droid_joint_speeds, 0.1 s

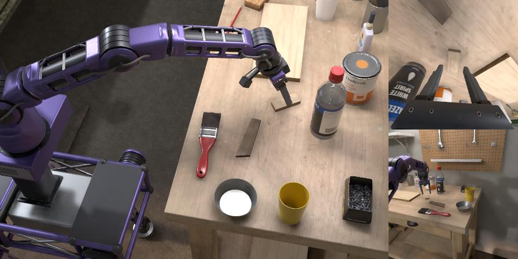R joints -17 61 5 43 0 57 -16, 735 262 51, 29 19 -94, -56 83 -1, 51. Torso joints 81. Camera 753 -712 1164, -18 58 -80, 97 22 -6

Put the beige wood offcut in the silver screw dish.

[0.00, 0.08, 0.00, -0.02, 0.00, -0.06, -0.01, 0.36, 0.000]
